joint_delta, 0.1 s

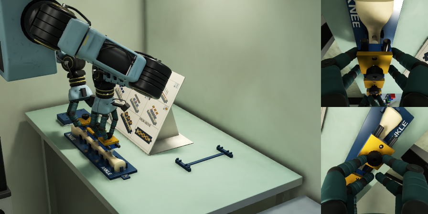R joints 57 24 -99 111 -124 78 58, 289 -6 113, -5 7 -100, -83 -56 1, 21, tips 18 -18 131, 19 19 131, -19 9 128, -19 -9 128. L joints 31 66 -77 122 -122 51 56, 298 170 85, 1 -34 -94, 100 1 1, 47, tips 19 32 131, 19 -31 131, -19 -31 131, -19 32 131. Torso joints 909. Base. Camera -315 -1367 795, 48 79 -37, 85 -52 0

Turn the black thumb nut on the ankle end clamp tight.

R438504556501433535831485t500505499i500491498m500502501r500498501 L500500500501500500500484t500491499i500515497m500515497r500486497 B500500500
